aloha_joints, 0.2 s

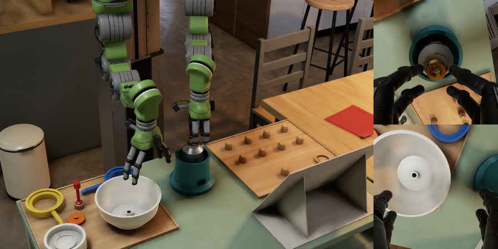R joints 23 -5 87 36 108 162 -13, 493 -368 183, 0 0 -100, -14 99 0, 126, tips 18 -74 147, 18 74 147, -18 74 147, -18 -74 147. L joints -41 18 67 30 115 154 123, 470 -140 189, 0 0 -100, -84 55 0, 37, tips 19 27 147, 18 -26 147, -18 -26 146, -18 26 146. Torso joints 656. Base. Camera 1540 -1131 1144, -64 56 -53, 65 76 2
[-0.715, 0.314, 1.178, 0.517, 2.001, 2.687, 2.139, 0.30, 0.019, 0.027, 0.147, 0.018, -0.026, 0.147, -0.018, -0.026, 0.146, -0.018, 0.026, 0.146, 0.394, -0.088, 1.513, 0.630, 1.881, 2.828, -0.231, 1.00, 0.018, -0.074, 0.147, 0.018, 0.074, 0.147, -0.018, 0.074, 0.147, -0.018, -0.074, 0.147, 0.656, 0.000, 0.000, 0.000]

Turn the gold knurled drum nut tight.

[-0.719, 0.291, 1.151, 0.601, 1.906, 2.795, 2.413, 0.30, 0.019, 0.028, 0.146, 0.018, -0.026, 0.147, -0.018, -0.026, 0.146, -0.018, 0.026, 0.146, 0.394, -0.087, 1.514, 0.629, 1.880, 2.828, -0.231, 1.00, 0.018, -0.074, 0.147, 0.018, 0.074, 0.147, -0.018, 0.074, 0.147, -0.018, -0.074, 0.147, 0.656, 0.000, 0.000, 0.000]
